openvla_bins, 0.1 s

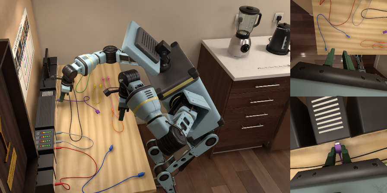R -535 15 1847, -39 78 49, -22 -59 78, 19. L -110 88 1327, -20 79 58, -1 -60 80, 26. Base. Camera 1184, 5 -80 -59

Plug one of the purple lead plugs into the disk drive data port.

126 128 128 128 128 128 23 128 128 128 128 128 128 59 128 128 128
